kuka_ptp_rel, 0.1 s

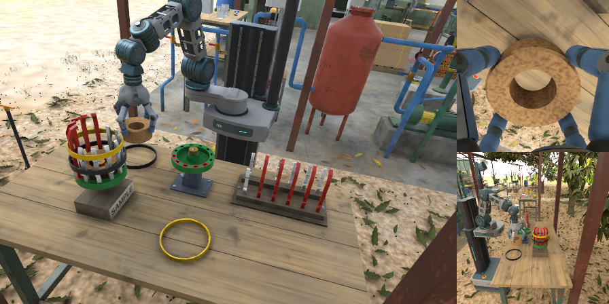R joints 80 -66 13 109 1 57 78, 434 -252 181, 1 -1 -100, -5 -100 1, 106, tips 0 -63 157, 63 0 157, 0 62 158, -62 0 158. Torso joints 566. Base. Camera 1211 314 714, -80 -21 -56, -32 94 10

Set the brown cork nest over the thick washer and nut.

PTP_REL {A1 -2.41, A2 -1.41, A3 -2.01, A4 0.36, A5 0.01, A6 1.64, A7 3.80}
GRIP(91.5)
